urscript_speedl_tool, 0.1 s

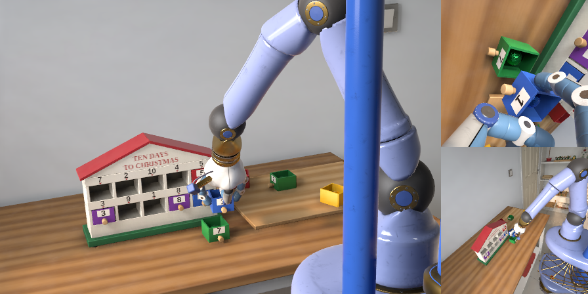R -20 591 1362, -6 89 45, -18 -46 87, 49, tips 0 29 102, 32 15 148, -30 15 148. Base. Camera 683, -2 32 95, 100 5 0

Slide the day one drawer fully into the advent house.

speedl(in_tool([0.254, -0.056, -0.005, -0.03, 0.10, -0.23]), a=5)
rq_move(194)
set_thumb([0.000, 0.000, 0.000])
set_index([0.000, 0.000, 0.000])
set_middle([0.000, 0.000, 0.000])
set_base([0.000, 0.000, 0.00])
